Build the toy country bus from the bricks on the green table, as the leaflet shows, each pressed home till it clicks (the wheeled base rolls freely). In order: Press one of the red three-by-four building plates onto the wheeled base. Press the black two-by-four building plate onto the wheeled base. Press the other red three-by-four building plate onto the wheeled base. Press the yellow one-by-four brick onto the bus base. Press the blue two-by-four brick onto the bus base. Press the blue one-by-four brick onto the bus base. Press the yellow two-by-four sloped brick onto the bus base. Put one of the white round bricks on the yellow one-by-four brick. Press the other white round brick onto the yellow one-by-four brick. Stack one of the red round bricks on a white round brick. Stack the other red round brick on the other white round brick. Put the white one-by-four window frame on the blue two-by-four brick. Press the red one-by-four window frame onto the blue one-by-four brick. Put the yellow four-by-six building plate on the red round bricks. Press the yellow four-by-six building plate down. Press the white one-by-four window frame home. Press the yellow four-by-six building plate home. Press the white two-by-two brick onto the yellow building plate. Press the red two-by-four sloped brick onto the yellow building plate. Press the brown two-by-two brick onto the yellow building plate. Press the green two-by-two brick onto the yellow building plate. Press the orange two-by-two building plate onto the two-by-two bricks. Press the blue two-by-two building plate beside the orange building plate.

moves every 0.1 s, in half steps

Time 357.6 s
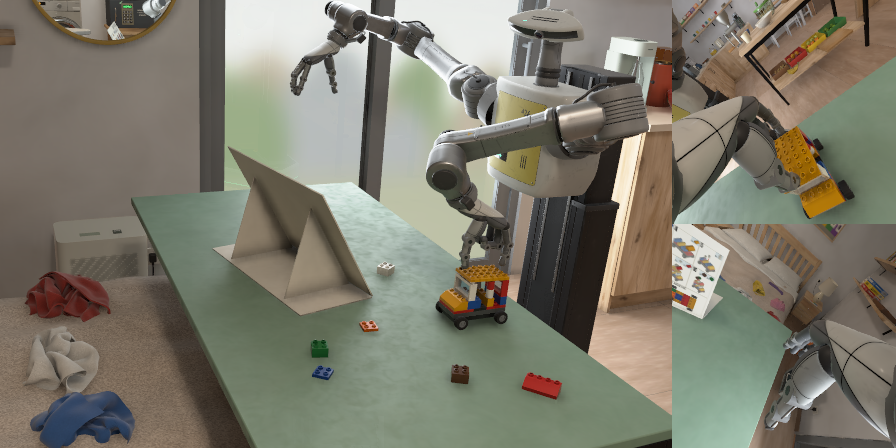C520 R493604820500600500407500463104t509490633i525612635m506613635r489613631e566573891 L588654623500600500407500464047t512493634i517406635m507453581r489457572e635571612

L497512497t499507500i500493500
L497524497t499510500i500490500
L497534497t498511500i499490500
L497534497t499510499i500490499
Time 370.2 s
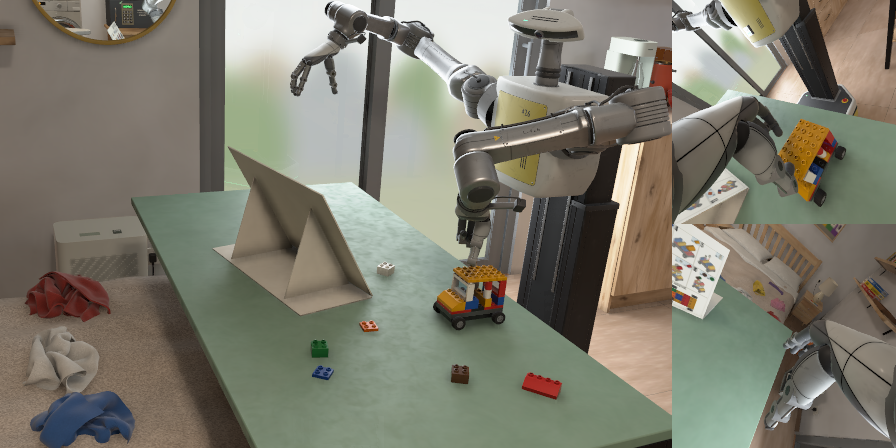C520 R493604819500600500407500463104t509490633i525612635m506613635r489613631e566573891 L581652621500600500485500401029t514481622i517418623m507453580r489457571e645572610

L486502494503462500500
L486502494503462500500
L488504492500464500500
L488504492500464500500e561484504
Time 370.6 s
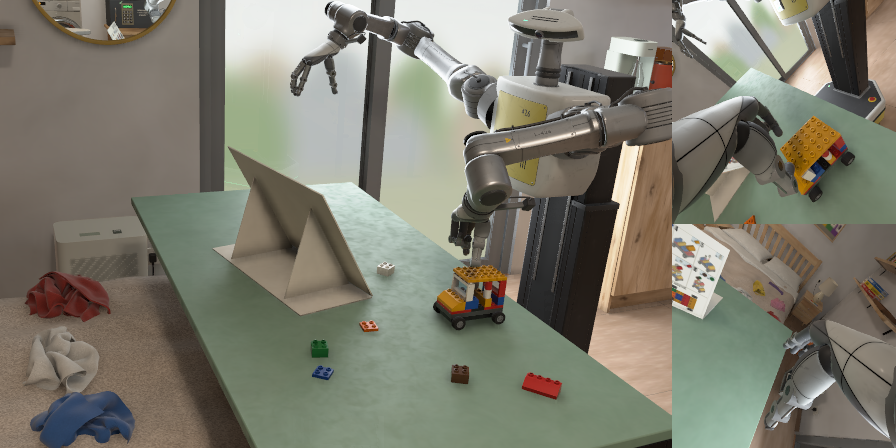C520 R493604819500600500407500463104t509490633i525612635m506613635r489613631e566573891 L579652621500600501512501401029t514481622i517418623m507453580r489457571e649572610

L488502492501464501500
L487502495501468501500
L492504494501474501500
L492502494501480501500
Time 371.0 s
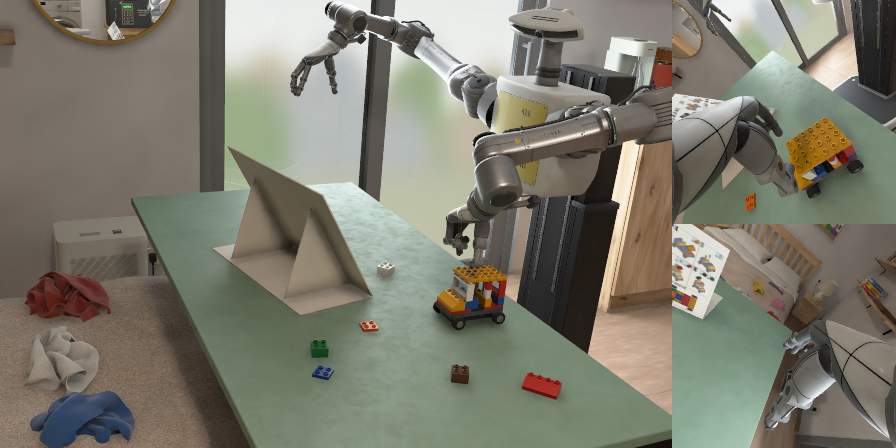C520 R493604819500600500407500463104t509490633i525612635m506613635r489613631e566573891 L577652620499600501534502406029t514481622i517418623m507453580r489457571e653571610

hold
L496502496500496500500
L497504497
hold
Li500499501
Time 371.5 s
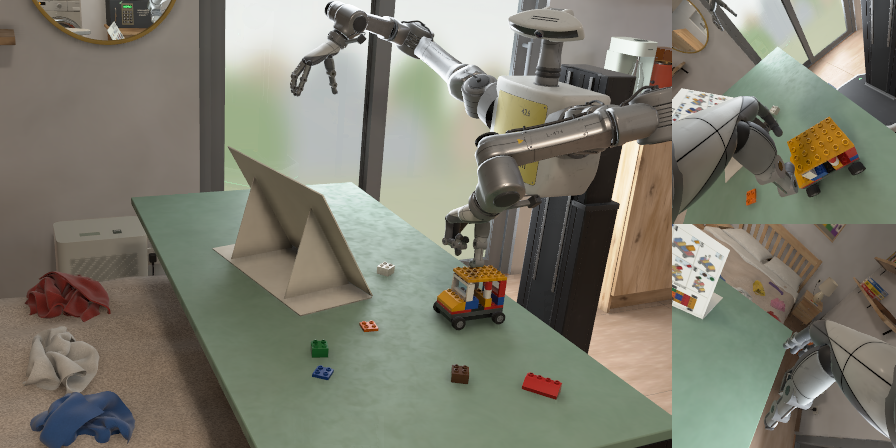C520 R493604819500600500407500463104t509490633i525612635m506613635r489613631e566573891 L576652620499600501537502407029t514481622i517418623m507453580r489457571e655571610

Lt499502503i499495505
Lt498511510i499486511
Lt496521511i500477510
Lt496524506i501482505
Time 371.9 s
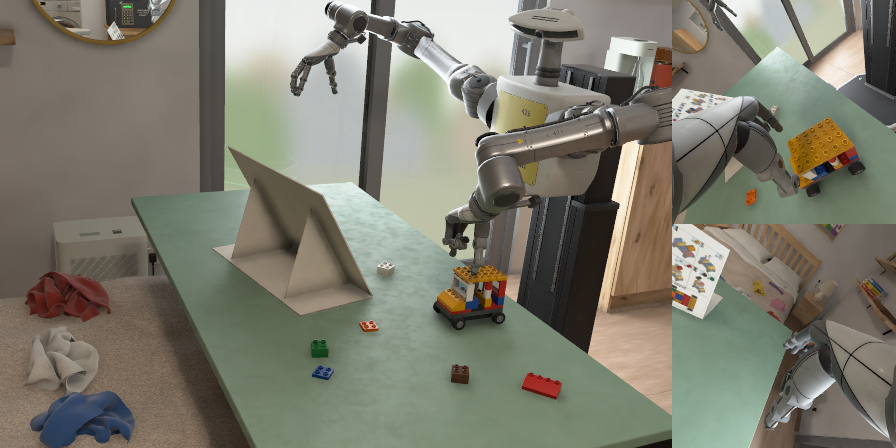C520 R493604819500600500407500463104t509490633i525612635m506613635r489613631e566573891 L576652620499600501537502407057t511498634i516396635m507453580r489457571e655571610

Li501488499
hold
Lt499503499
hold
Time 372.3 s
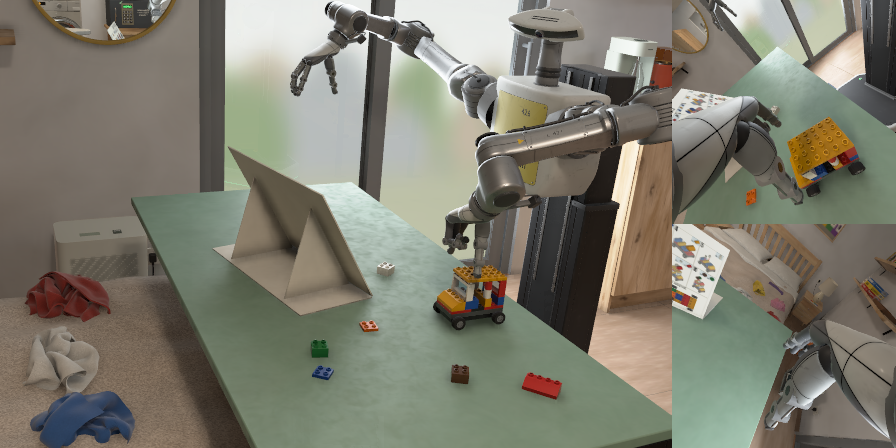C520 R493604819500600500407500463104t509490633i525612635m506613635r489613631e566573891 L577652620499600501537502407073t509509633i516388634m507453580r489457571e655571610

hold
L497516497t500497500i500503501
L499528499499502499500t501493501i500509502
L499536499t501491501i500509501
